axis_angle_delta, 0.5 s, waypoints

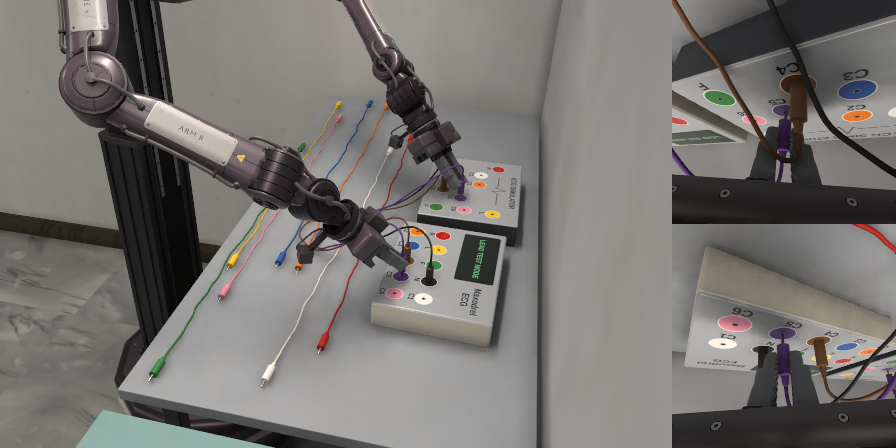R 582 -175 87, 52 48 -71, -68 74 0, 12. L 594 144 87, 68 -20 -71, 29 96 0, 12. Base. Camera 888 -1050 751, -37 76 -54, 90 43 0

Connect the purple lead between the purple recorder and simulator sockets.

right position: 0.0 0.0 -0.4; rotation: -0.71 0.70 -0.13 0.2; gripper: 0.0
left position: 0.0 0.0 -0.4; rotation: -0.12 0.59 -0.80 0.1; gripper: 0.0
base: 0.0 0.0 0.0
